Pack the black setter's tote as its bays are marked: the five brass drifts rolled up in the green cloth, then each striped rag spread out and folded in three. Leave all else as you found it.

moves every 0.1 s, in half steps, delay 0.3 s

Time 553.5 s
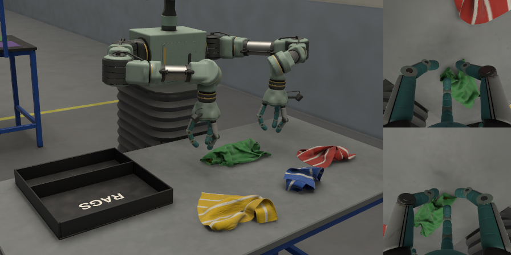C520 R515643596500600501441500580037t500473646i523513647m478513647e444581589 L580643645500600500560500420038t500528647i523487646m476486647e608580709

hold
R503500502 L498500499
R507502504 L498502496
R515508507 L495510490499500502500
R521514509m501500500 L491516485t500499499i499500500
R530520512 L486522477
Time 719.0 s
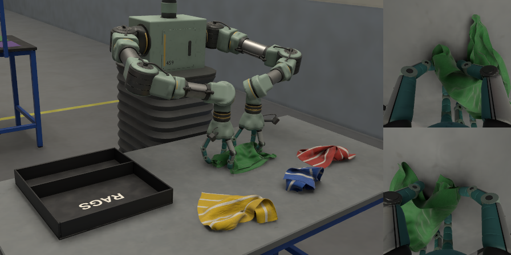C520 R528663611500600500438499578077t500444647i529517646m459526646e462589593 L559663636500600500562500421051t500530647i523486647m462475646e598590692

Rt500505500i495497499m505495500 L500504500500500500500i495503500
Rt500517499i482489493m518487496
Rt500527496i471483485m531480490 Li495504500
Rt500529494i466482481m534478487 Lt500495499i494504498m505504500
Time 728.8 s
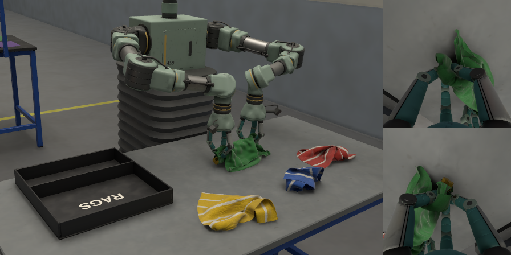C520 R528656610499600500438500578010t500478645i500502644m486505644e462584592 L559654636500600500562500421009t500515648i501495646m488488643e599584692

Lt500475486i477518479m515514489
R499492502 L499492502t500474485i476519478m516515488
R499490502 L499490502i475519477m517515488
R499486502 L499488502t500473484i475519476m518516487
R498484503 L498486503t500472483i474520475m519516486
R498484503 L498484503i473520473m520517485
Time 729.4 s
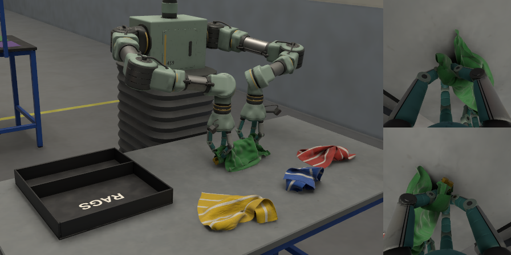C520 R528656610499600500438500578010t500478645i500502644m486505644e462584592 L559654635500600500562500421008t500514648i501495646m488488643e599584692

R498484503 L498484503t500471482
R499482502i475483476 L498482503i473520473
R499482502 L498482503
R499480502 L499482502
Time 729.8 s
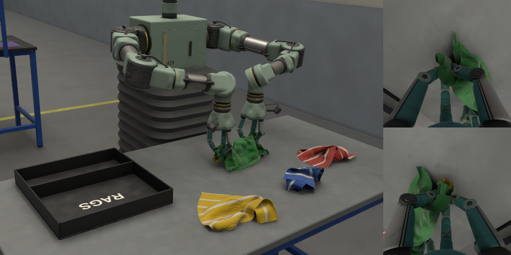C520 R528655610499600500438500578010t500478645i500502644m486505644e461583592 L560653636500600500562500421007t500514647i501495646m489488643e599583693

R499480502t500521489 L497482501
R499480502 L497482501
R499482502 L496482502
R498480503 L498480503
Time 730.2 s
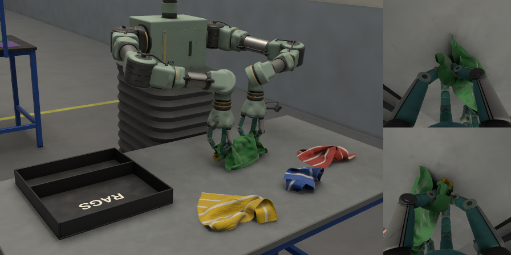C520 R528653610500600500438500578010t500478645i500502644m486505644e461582592 L560651636500600500562500422007t500514647i501495646m489488643e599582693

R499480504 L497480505
R499478504 L497480505
R498478506 L497480505
R497478505 L497478505
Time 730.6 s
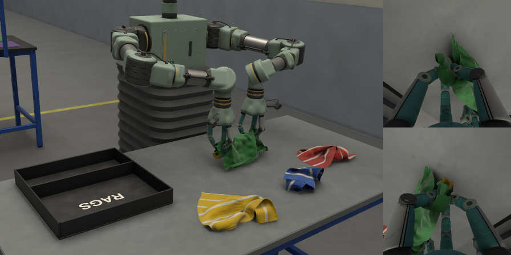C520 R528651610500600500438500578010t500478645i500502644m486505644e461580592 L559649635500600500562500422007t500514647i501495646m489488643e599581693

R496478507 L494478506
R496478507 L494478506
R495478508 L493478507
R495476508 L495478508
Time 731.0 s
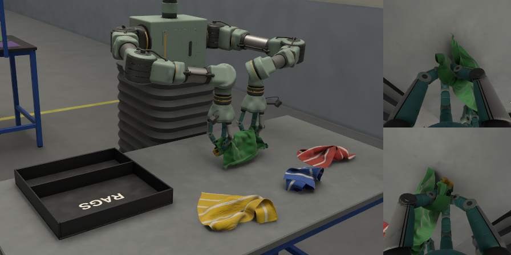C520 R528648610500600500438500578010t500478645i500502644m486505644e461579592 L559646636500600500562500422007t500513647i501495646m489488643e600579693

R495476508 L495478508
R495476508 L493478510
R495476508 L492476509
R493476510 L492476509
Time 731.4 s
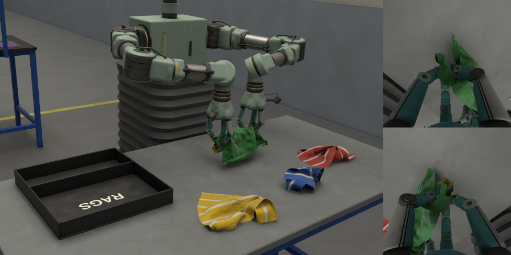C520 R527646611500600500438500578010t500478645i500502644m486505644e461577592 L559644637500600500562500422007t500513647i501495646m489488643e600577693

R493476510 L492476509
R493476510 L492476509
R493474510 L492476509
R493474510 L492476509
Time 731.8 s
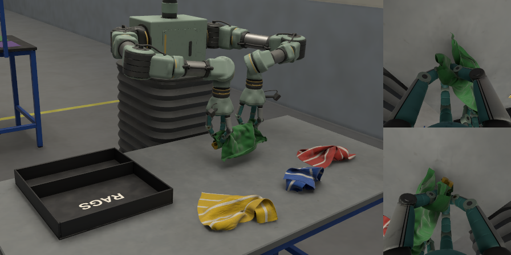C520 R527643612500600500438500578010t500478645i500502644m486505644e460575592 L558641638500600500562500422007t500513647i501495646m489488643e600575693

R495474508 L493476510
R495474508 L493474510
R493474510 L493474510
R493474510 L492474509
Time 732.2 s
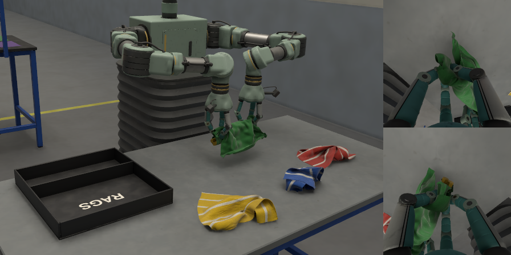C520 R526640614500600500438500578010t500478645i500502644m486505644e460573591 L557638639500600500562500422007t500513647i501495646m489488643e600574694

R493476510m527488481 L492476509
R495476508 L492476509
R495476508 L493478507
R495478508 L495480508
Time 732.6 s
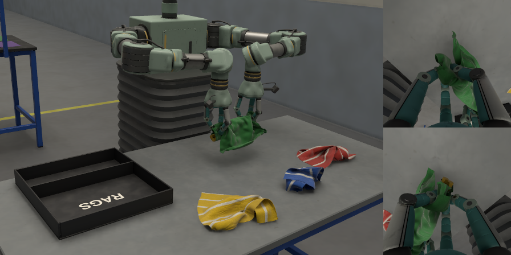C520 R525637615499600500438500578010t500478645i500502644m486505644e459571591 L556635640500600500562500422007t500513647i501495646m489488643e601572694

R495480508 L496482507
R496484507 L496484507
R497486505
L497490505
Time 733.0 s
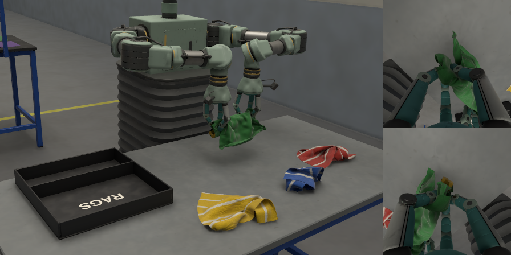C520 R524634616500600500438500578010t500478645i500502644m486505644e459570591 L555632641500600500562500422007t500513647i501495646m489488643e601570694

hold
hold
hold
hold
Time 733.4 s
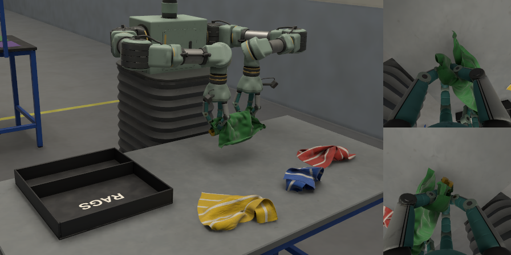C520 R524633616500600500438500578010t500478645i500502644m486505644e458569591 L555631642500600500562500422007t500513647i501495646m489488643e601569695

hold
hold
hold
hold
hold
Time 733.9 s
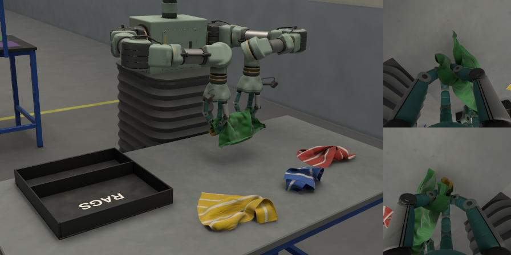C520 R524633616500600500438500578010t500478645i500502644m486505644e458569591 L555631642500600500562500422007t500513647i501495646m489488643e601569695

hold
hold
hold
hold
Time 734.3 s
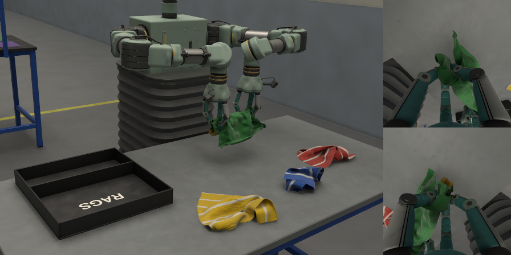C520 R524633616500600500438500578010t500478645i500502644m486505644e458569591 L555631642500600500562500422007t500513647i501495646m489488643e601569695

Lt500473483i473519474
Lt500477487i477517480m514514490
Lt500478487i479516481m513512491
Lt500479488i480515482m512511492
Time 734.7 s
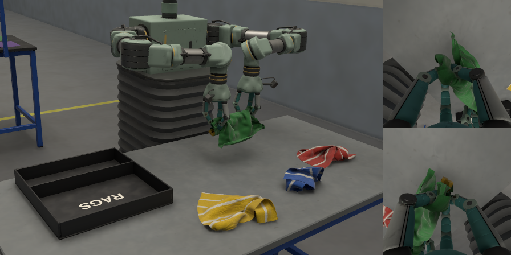C520 R524633616500600500438500578010t500478645i500502644m486505644e458569591 L555631642500600500562500422005t500512647i500496646m489489643e601569695

Lt500483491i484513487m507509495
Lt500487494i489510492m502506498
Lt500491496i495507496m497503501
hold
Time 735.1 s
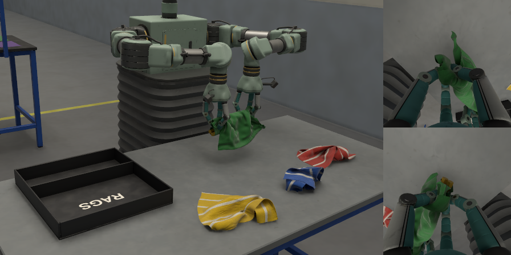C520 R524633616500600500438500578010t500478645i500502644m486505644e458569591 L555631642500600500562500422005t500513647i500496646m489489643e601569695

Lt500490496i493507495m499504500
Lt500489495i492508494m502504499
Lt500488494i491509492m503505498
Lt500487494i490510492m504505498
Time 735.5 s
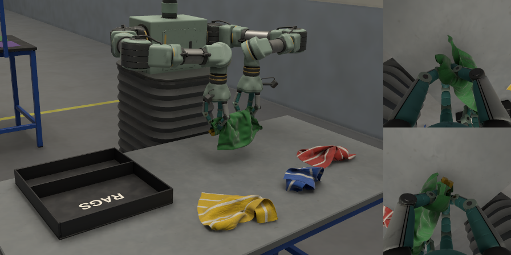C520 R524633616500600500438500578010t500478645i500502644m486505644e458569591 L555631642500600500562500422007t500513647i501496647m487489644e601569695

R499494504 Lt500486493i489511491m505506497
Lt500485493i488511490m506506496
Li487512489m507507496
Lt500484492i486512488m508508495
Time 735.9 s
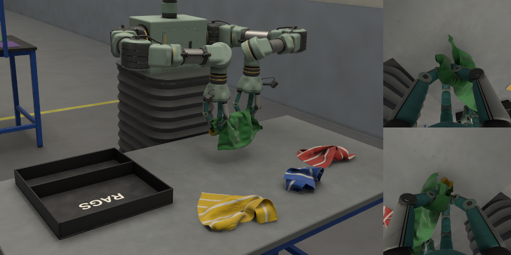C520 R524633616499600500438500578010t500478645i500502644m486505644e458569591 L555631642500600500562500422006t500513647i500496646m487489644e601569695

Lt500483491i485513487m509508495
Li483514486m510509494
Lt500482490i483514485m511509493
Lt500481490i482515485m512510493
Lt500480489i481515483m513510492
Lt500479488i480516482m514511491
Li479516481 B500499500
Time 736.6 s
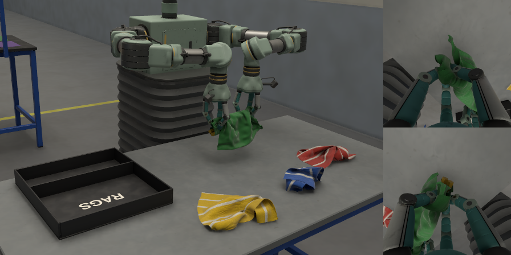C520 R524633616499600500438500578010t500478645i500502644m486505644e458569591 L555631642500600500562500422006t500512647i500496646m487490643e601569695

Lt500478487i478517480m515512490 B499498500
Lt500477486i477517479m516512489 B498496499
L494494501t500476486i476518478m517513488 B498495499
Lt500475485i475518477m518513487 B498494499
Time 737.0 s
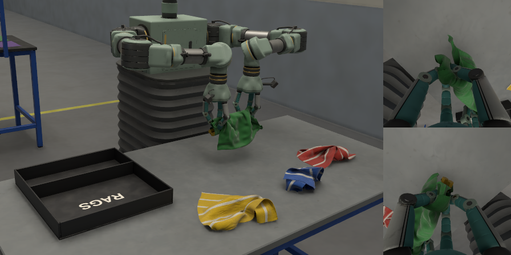C520 R524633616499600500438500578010t500478645i500502644m486505644e458569591 L555631642500600500562500422005t500512647i500496646m488490643e601569695

Li475519476m519514487 B497493499
Lt500474484i474519475m520514486 B496492499
Lt500473483i473520474m521515485 B496491499
Li472520473m521515484 B496491499
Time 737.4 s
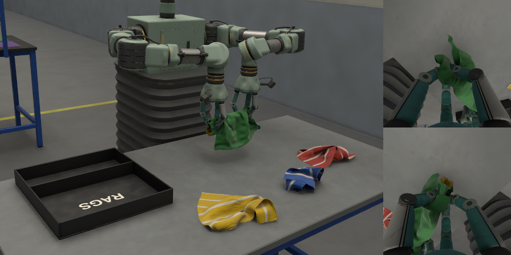C520 R521633615499600500438500579010t500478645i500502644m486505644e456569591 L552631641500600500562500421005t500511647i500496646m488490643e599569694

Lt500473482i472520472 B496491499
B496490499
B496490498
R499494502 B497491498
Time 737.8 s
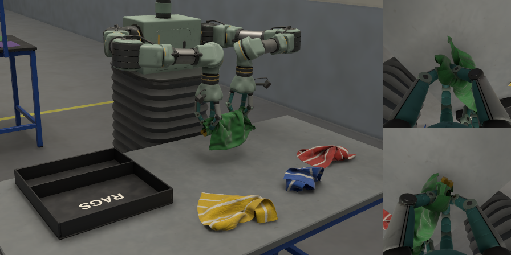C520 R516633614499600500438500579010t500478645i500502644m486505644e452569590 L548631640500600500562500421005t500511647i500496646m488490643e595569693

B497492499
B497492499
B497493499
B498495499
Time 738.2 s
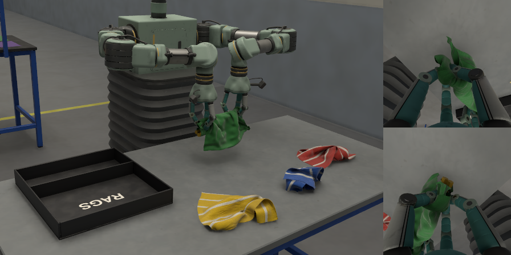C520 R512633613500600500439500579010t500478645i500502644m486505644e447569589 L543631638500600500561500421004t500511647i500496646m488490643e590569691

B498496500
B498497500
hold
B500499499
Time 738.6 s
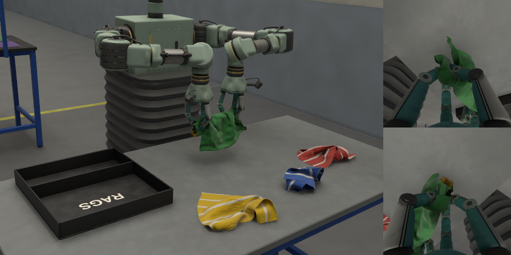C520 R508633612500600500439500579010t500478645i500502644m486505644e443569588 L540631637500600500561500421004t500511647i500496646m488490643e587569690

hold
B499497500
B498496500
B498494499
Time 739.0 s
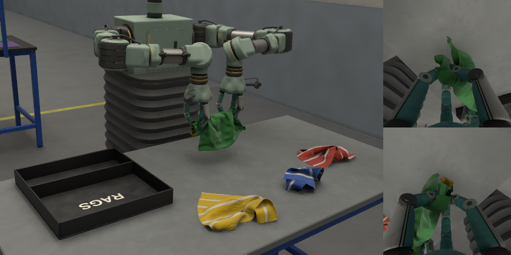C520 R508633612499600500439500579010t500478645i500502644m486505644e442569588 L539631637500600500561500421004t500511647i500496646m488490643e586569689

B497493499
B497492499
B496492499
B496492499
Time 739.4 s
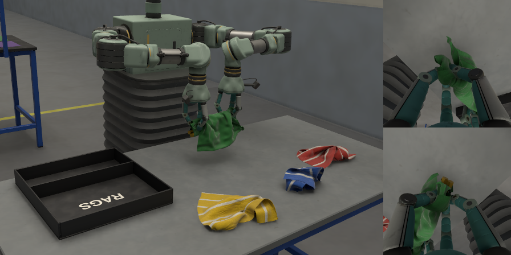C520 R505633611499600500439500579010t500478645i500502644m486505644e439569588 L537631637500600500561500421004t500511647i500496646m488490643e583569689

B496491499
B496490498
B496490498
B496491499
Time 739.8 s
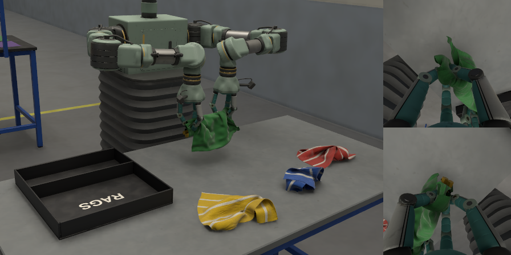C520 R501633611499600500439500580010t500478645i500502644m486505644e435569587 L533631635500600500561500421004t500511647i500496646m488491643e579569687

B497491499
B497492499
B497493499
B497494499
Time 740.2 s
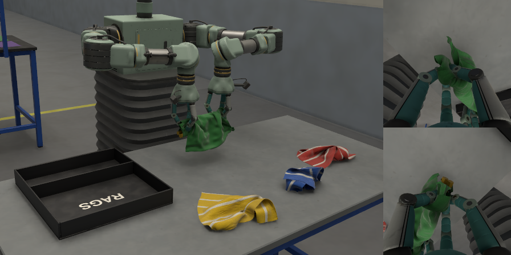C520 R496633609500600500440500580010t500478645i500502644m486505644e430569586 L528631634500600500560500420004t500511647i500496646m488491643e575569686

B498494499
B498496499
B499497500
hold
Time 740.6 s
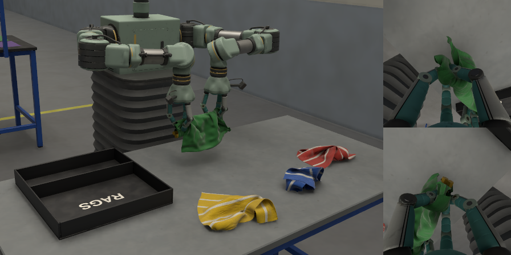C520 R493633609499600500440500580010t500478645i500502644m486505644e427569586 L525631633500600500560500420004t500511647i500496646m488491643e573569685

hold
B499499499
B498497499
B498495499
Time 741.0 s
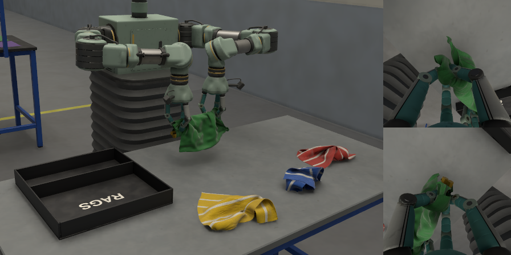C520 R492633608500600500440500580010t500478645i500502644m486505644e426569585 L524631633500600500560500420004t500511647i500496646m488491643e571569685

B498494500
B497493499
B497492499
B497492499
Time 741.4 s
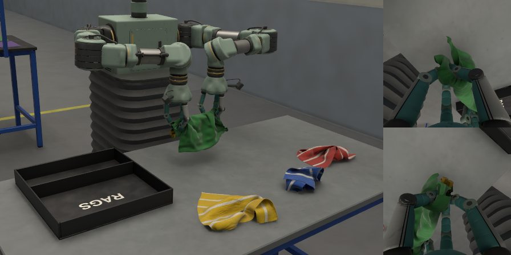C520 R490633608499600500440500580010t500478645i500502644m486505644e424569585 L522631633500600500560500420004t500511647i500496646m488491643e570569684

B496491499
B496491498
B496490498
B496490499
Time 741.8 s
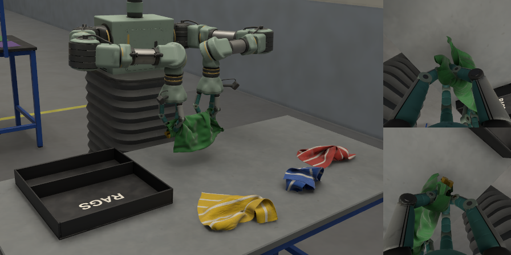C520 R486633607499600500440500580010t500478645i500502644m486505644e420569584 L518631631500600500560500420004t500511647i500496646m488491643e565569683

B496491499
B496492499
B497492499
B497493499
